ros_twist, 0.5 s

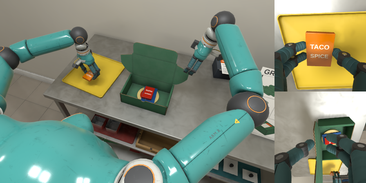R 562 -269 1084, 2 24 -97, -100 4 -1, 21, tips 0 -20 146, 12 19 146, -12 19 147. L 493 211 945, 1 1 -100, 20 98 1, 46, tips 0 30 146, 12 -33 146, -12 -32 146. Base. Camera -45 -246 1633, 58 21 -79, 34 -94 0

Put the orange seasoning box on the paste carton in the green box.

right_twist: {linear: {x: 0.000, y: 0.000, z: 0.000}, angular: {x: 0.00, y: 0.00, z: 0.00}}
right_gripper: {position: 0.022}
right_thumb: {thumb_x: 0.000, thumb_y: 0.000, thumb_z: 0.000}
right_index: {index_x: 0.000, index_y: 0.000, index_z: 0.000}
right_middle: {middle_x: 0.000, middle_y: 0.000, middle_z: 0.000}
left_twist: {linear: {x: 0.008, y: -0.271, z: 0.050}, angular: {x: -0.01, y: 0.00, z: 0.16}}
left_gripper: {position: 0.031}
left_thumb: {thumb_x: 0.000, thumb_y: 0.000, thumb_z: 0.000}
left_index: {index_x: 0.000, index_y: 0.000, index_z: 0.000}
left_middle: {middle_x: 0.000, middle_y: 0.000, middle_z: 0.000}
cmd_vel: {linear: {x: 0.000, y: 0.000}, angular: {z: 0.000}}
